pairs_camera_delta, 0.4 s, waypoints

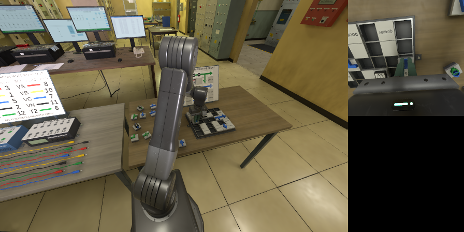R 157 31 843, 0 73 69, -97 18 -19, 9. Base. Head -16 43. Camera 1469, 0 -73 -69

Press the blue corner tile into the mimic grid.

position x=+0 y=+18 z=+17 rotation rx=-0.2 ry=-0.5 rz=-0.5 grip=-9 | base forward=+0 left=+0 turn_left=+0.0 | head pan=+0.9 tilt=-0.3
